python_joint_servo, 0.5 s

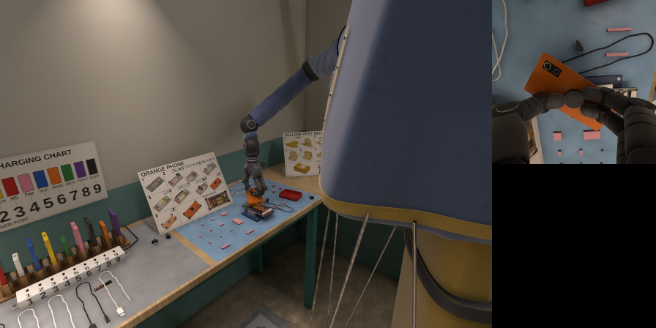R joints 80 74 -117 111 -56 -16 -21, 519 -535 75, 0 0 -100, -82 58 0, 24, tips 0 -25 159, 15 21 160, -15 21 160. Torso joints 919. Base. Camera 155 648 676, 30 -89 -33, -95 -30 -5
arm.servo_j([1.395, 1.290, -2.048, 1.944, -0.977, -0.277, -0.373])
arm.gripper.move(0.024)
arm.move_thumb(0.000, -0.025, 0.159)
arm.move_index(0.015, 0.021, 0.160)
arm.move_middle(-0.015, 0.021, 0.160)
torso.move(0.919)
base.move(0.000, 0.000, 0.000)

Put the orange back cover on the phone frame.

arm.servo_j([1.392, 1.227, -2.077, 2.063, -0.990, -0.359, -0.784])
arm.gripper.move(0.009)
arm.move_thumb(0.000, -0.018, 0.156)
arm.move_index(0.015, 0.016, 0.157)
arm.move_middle(-0.015, 0.014, 0.157)
